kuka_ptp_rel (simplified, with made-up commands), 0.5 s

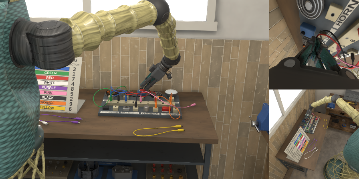R joints 101 31 18 56 16 -57 48, 928 -389 100, 11 62 -78, -98 -6 -18, 2. Torso joints 843. Base. Camera -932 -658 775, 92 16 -35, 18 -98 2

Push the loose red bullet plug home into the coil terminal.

PTP_REL {A1 4.92, A2 3.78, A3 -1.05, A4 5.45, A5 -6.31, A6 -18.27, A7 -2.73}
GRIP(0.0)
